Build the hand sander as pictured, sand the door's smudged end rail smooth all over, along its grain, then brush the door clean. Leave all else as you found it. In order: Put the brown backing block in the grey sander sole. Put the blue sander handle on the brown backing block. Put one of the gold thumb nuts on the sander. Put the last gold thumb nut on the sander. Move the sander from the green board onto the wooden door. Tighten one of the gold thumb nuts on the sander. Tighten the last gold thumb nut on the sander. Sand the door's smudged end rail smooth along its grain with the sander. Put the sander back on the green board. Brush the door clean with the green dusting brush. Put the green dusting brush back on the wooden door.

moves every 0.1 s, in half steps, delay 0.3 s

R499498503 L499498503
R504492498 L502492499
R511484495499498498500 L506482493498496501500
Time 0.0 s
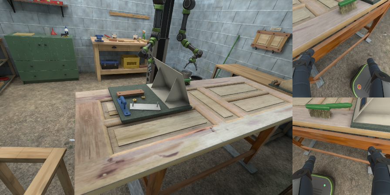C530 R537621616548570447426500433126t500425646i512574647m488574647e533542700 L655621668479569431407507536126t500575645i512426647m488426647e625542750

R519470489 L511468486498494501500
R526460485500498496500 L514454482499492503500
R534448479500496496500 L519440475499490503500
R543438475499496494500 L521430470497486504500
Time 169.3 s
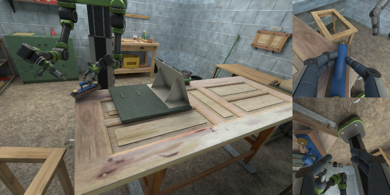C530 R356605478530582549415500552046t500468645i512531647m488531647e325582544 L398609481460564435415499552018t500517643i512484645m488480647e436603590

B500500496
B500500483
B501499465
B501499449
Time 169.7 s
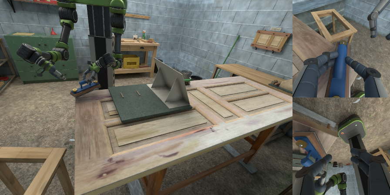C530 R356605478530582549415500552046t500468645i512531647m488531647e325582544 L398608481459564435415498552018t500517643i512484645m488480647e436603590

B502499439
Lt500477489m500526488 B502499436
B501499439
B501499449
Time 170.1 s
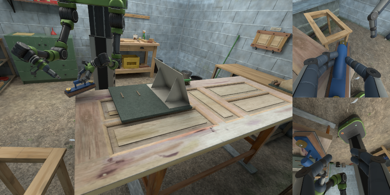C530 R343605481534582546420500560046t500468645i512531647m488531647e318581549 L384608480453564439420498560018t500517643i512484645m488480647e433603584

B501500463
B500500481
B501501489
B503502480
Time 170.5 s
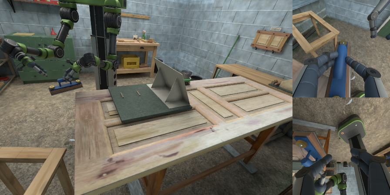C530 R317605489542582539432500573046t500468645i512531647m488531647e305582561 L358608481443564448432499573018t500517643i512484645m488480647e424603575

B506505462
B507507448
B509507439
B509507437
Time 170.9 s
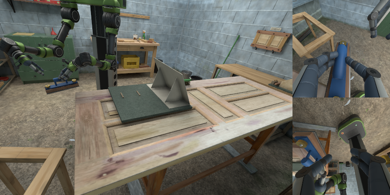C530 R310605493544582537436500577046t500468645i512531647m488531647e302582565 L350608482440564452436499577018t500517643i512484645m488480647e422603572

B509507440
B508506449
B507503462
Lm500527487 B505502482
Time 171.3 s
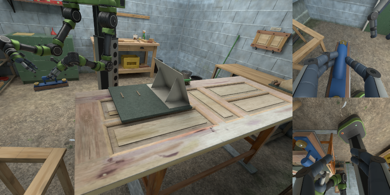C530 R290605502550582529450500587046t500468645i512531647m488531647e295581574 L328608485433564462450499587018t500517643i512484645m488480647e414603562

hold
hold
hold
hold
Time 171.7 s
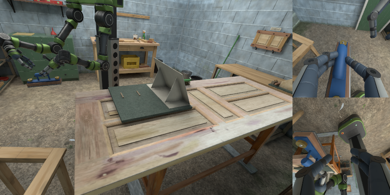C530 R278604512553582522460500592046t500468645i512531647m488531647e291581581 L314607491429564470460499592018t500517643i512484645m488480647e408603555

hold
hold
hold
hold
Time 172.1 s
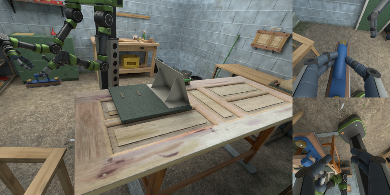C530 R279604511553582523460500592046t500468645i512531647m488531647e291581580 L314607489429564470460499592018t500517643i512484645m488480647e408603554

hold
R501510497e500512509 L503508496t500478489i500516494m500527486e503508505
R501524497e500526509 L503522496e503522505
R501542497e500544509 L501540497e503538505
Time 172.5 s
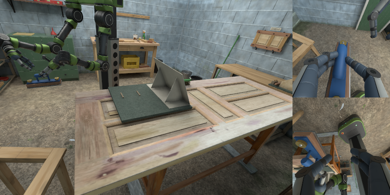C530 R279604510553582523460500592046t500468645i512531647m488531647e291581580 L315607489429564470460499592018t500517643i512484645m488480647e408603554

R501558497e500554509 L501556497e503550507
R500564496e500558509 L501562497e504554509
R500562496e500558509 L501560497e503554507
R501556497e498558510 L502554499e503552505
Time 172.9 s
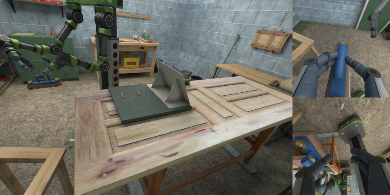C530 R279607511553582523460500592046t500468645i512531647m488531647e291583580 L315610489429564470460499592018t500517643i512484645m488480646e408606554

R501554497e498558510 L502552499e503552505
R499554498e498558510 L502552499e503552505
R499548498e497556508 L501546497e499552503
R499534498e496548506 L501532497e498544501
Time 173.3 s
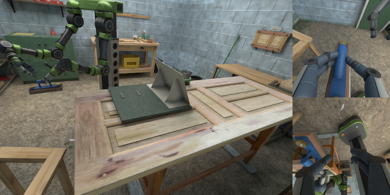C530 R279618510553582523460500592046t500468645i512531647m488531647e291593580 L315621489429564470460499592018t500517643i512484645m488480646e408615555

R500518496
hold
hold
hold
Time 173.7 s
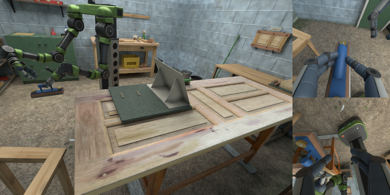C530 R279626511553582523460500592046t500468645i512531647m488531647e291602580 L315629489429564470460499592018t500517643i512484645m488480646e408624555

hold
hold
L510498493500496500500
L520494486500492500500
L532490478500486500500
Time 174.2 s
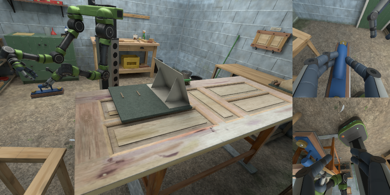C530 R279626510553582523460500592046t500468645i512531647m488531647e291603580 L315629489429564470460499592018t500517643i512484645m488480646e408625554

L539486475502480499500
L547480469503476501500
L555476463503470501500
L566472457500466500500t500478490i500515494m500528485
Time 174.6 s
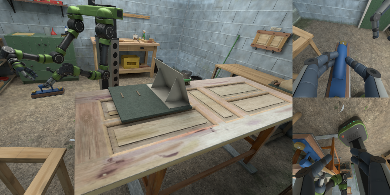C530 R279626510553582523460500592046t500468645i512531647m488531647e291603580 L318628488431564467456499590018t500517643i512484645m488480646e409625555

L577468452500462500500
L588464447500456500500
L597464443500450500500
L609466440500446500500
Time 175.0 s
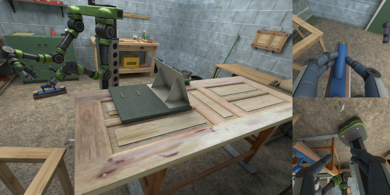C530 R279626510553582523460500592046t500468645i512531647m488531647e291603580 L327624482437564457442498581018t500517643i512484645m488480646e412625558

L618468437500442500500
L625470436499440498500
L628476439499440498500
L632480442499440498500
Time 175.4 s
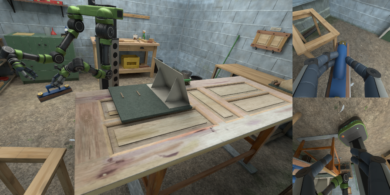C530 R279626510553582523460500592046t500468645i512531647m488531647e291603580 L344618472451564441422498562018t500517644i512485645m488480646e414626562

L633484444500440500500
L630486447500442500500
L625488452499446498500
L616488456499450498500
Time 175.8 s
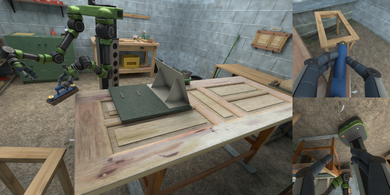C530 R279626510553582523460500592046t500468645i512531647m488531647e291603580 L366613462475564427405498531018t500517644i512485645m488480646e415626564

L609490459501452497500
L598492464500456500500
L590492466500460500500
L579494471500466500500
